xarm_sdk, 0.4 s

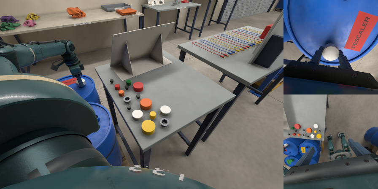R 413 46 478, 0 0 -100, 0 -100 0, 110. L 313 704 29, 0 0 -100, 33 94 0, 49. Base. Head 40 44. Camera 92 53 493, 55 46 -69, 64 -77 0
right.set_servo_cartesian([413.3, 45.8, 478.0, -180.0, 0.0, 0.0])
right.set_gripper_position(850)
left.set_servo_cartesian([312.8, 703.9, 28.7, -180.0, 0.3, 160.7])
left.set_gripper_position(375)
base.move(0.0, 0.0, 0.0)
head.move(40.0, 44.0)

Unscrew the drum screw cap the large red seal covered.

right.set_servo_cartesian([413.8, 45.9, 477.8, -180.0, 0.0, 0.0])
left.set_servo_cartesian([314.3, 703.8, 29.5, -179.6, -0.1, 172.9])
left.set_gripper_position(299)
base.move(0.0, 0.1, 0.0)
